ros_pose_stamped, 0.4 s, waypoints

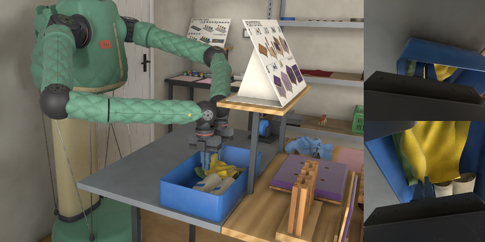R 833 -308 848, 7 0 -100, 100 0 7, 3. L 833 -192 846, 6 -12 -99, 100 -1 6, 5. Base. Camera 1311 -1423 1385, -44 85 -28, 88 47 2
right_pose: {position: {x: 0.8333, y: -0.3082, z: 0.8477}, orientation: {x: 0.707, y: 0.706, z: 0.026, w: 0.024}}
right_gripper: {position: 0.0034}
left_pose: {position: {x: 0.8328, y: -0.1920, z: 0.8457}, orientation: {x: 0.710, y: 0.701, z: -0.020, w: 0.065}}
left_gripper: {position: 0.0051}
base: {forward: 0.0000, left: 0.0000, turn_left: 0.000}

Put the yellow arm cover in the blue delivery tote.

right_pose: {position: {x: 0.8322, y: -0.3078, z: 0.8476}, orientation: {x: 0.707, y: 0.706, z: 0.022, w: 0.023}}
right_gripper: {position: 0.0214}
left_pose: {position: {x: 0.8318, y: -0.1916, z: 0.8472}, orientation: {x: 0.710, y: 0.701, z: -0.019, w: 0.064}}
left_gripper: {position: 0.0211}
